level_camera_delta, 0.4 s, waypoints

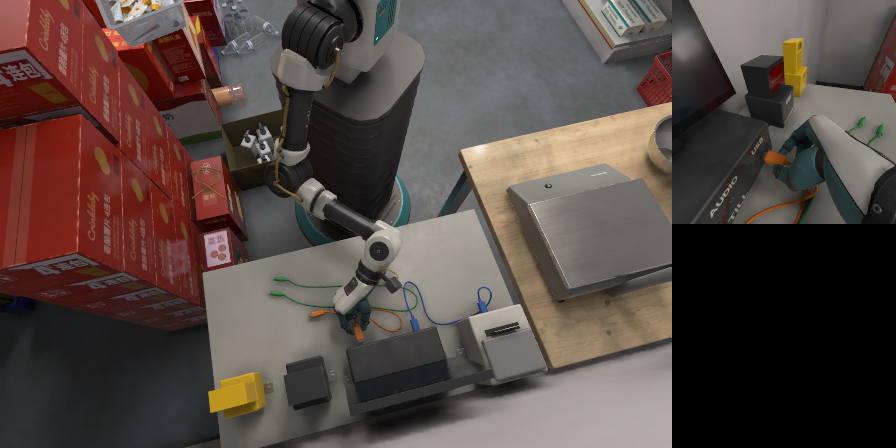R 25 944 100, 19 78 -60, -95 -2 -32, 5, tips 14 32 124, 16 59 125, 7 45 63, -10 43 56, -22 42 51. Base. Camera 1844, -2 93 37, 100 3 0

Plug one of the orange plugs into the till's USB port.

R500500497500501497495t504523491i505476489m500500500r500500499l501499501 B500500500
